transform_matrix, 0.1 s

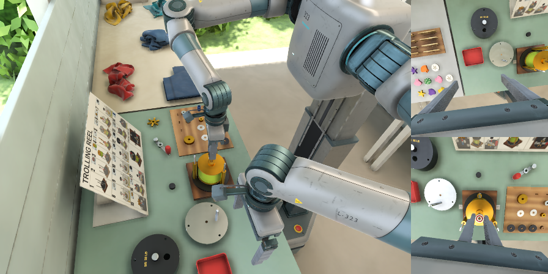R 451 101 164, 0 0 -100, -13 -99 0, 25. L 452 431 266, 0 0 -100, 0 -100 0, 128. Base. Camera 626 639 874, -18 -65 -74, -97 23 3
right matrix: 0.991 -0.134 -0.001 0.451 -0.134 -0.991 -0.001 0.101 -0.001 0.001 -1.000 0.164; gripper: 0.025
left matrix: 1.000 -0.001 0.003 0.452 -0.001 -1.000 -0.001 0.431 0.003 0.001 -1.000 0.266; gripper: 0.128
base: 0.000 0.000 0.000

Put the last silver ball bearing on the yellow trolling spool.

right matrix: 0.991 -0.133 -0.001 0.450 -0.133 -0.991 -0.001 0.101 -0.001 0.001 -1.000 0.159; gripper: 0.000
